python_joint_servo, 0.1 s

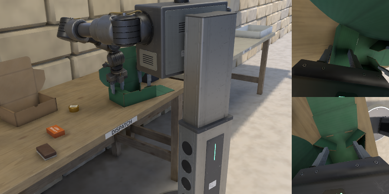R joints 89 14 -113 98 -67 -4 81, 487 -111 83, 0 0 -100, -100 -4 0, 77. L joints 87 16 -115 111 -58 -28 4, 481 80 81, 28 -15 -95, 3 -99 17, 50. Torso joints 793. Base. Camera -861 831 645, 76 -53 -37, -58 -81 -3
right.servo_j([1.551, 0.242, -1.968, 1.705, -1.171, -0.072, 1.413])
right.gripper.move(0.077)
left.servo_j([1.526, 0.273, -2.003, 1.939, -1.018, -0.488, 0.070])
left.gripper.move(0.050)
torso.move(0.793)
base.move(0.000, 0.000, 0.000)

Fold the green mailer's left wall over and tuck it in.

right.servo_j([1.536, 0.239, -1.976, 1.684, -1.162, -0.072, 1.398])
right.gripper.move(0.078)
left.servo_j([1.517, 0.142, -2.062, 1.856, -1.134, -0.570, 0.170])
torso.move(0.792)
